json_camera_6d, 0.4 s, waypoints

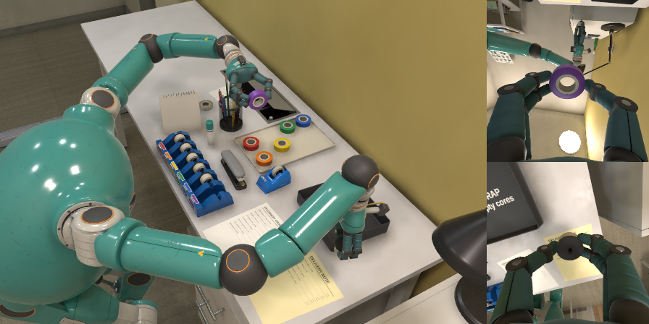R 232 193 1061, 0 73 68, 15 67 -72, 25, tips 0 -20 144, 12 22 146, -12 22 146. L 34 -172 1204, 35 71 -61, 93 -22 28, 46, tips 0 32 145, 12 -31 147, -12 -31 147. Base. Camera 985, 0 -74 -68
{"right": {"position": [0.232, 0.193, 1.061], "rotation": [0.989, -0.102, 0.107, 0.148, 0.673, -0.725], "gripper": 0.025, "thumb": [0.000, -0.020, 0.144], "index": [0.012, 0.022, 0.146], "middle": [-0.012, 0.022, 0.146]}, "left": {"position": [0.034, -0.172, 1.204], "rotation": [-0.063, 0.663, 0.746, 0.935, -0.223, 0.277], "gripper": 0.046, "thumb": [0.000, 0.032, 0.145], "index": [0.012, -0.031, 0.147], "middle": [-0.012, -0.031, 0.147]}, "base": [0.000, 0.000, 0.000]}

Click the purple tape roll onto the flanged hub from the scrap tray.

{"right": {"position": [0.233, 0.193, 1.062], "rotation": [0.989, -0.102, 0.107, 0.148, 0.674, -0.724], "gripper": 0.010, "thumb": [0.000, 0.021, 0.119], "index": [0.012, -0.015, 0.127], "middle": [-0.012, -0.016, 0.126]}, "left": {"position": [0.035, -0.172, 1.204], "rotation": [-0.064, 0.663, 0.746, 0.935, -0.222, 0.277], "gripper": 0.031, "thumb": [0.000, 0.016, 0.141], "index": [0.012, -0.019, 0.144], "middle": [-0.012, -0.017, 0.144]}, "base": [0.000, 0.000, 0.020]}
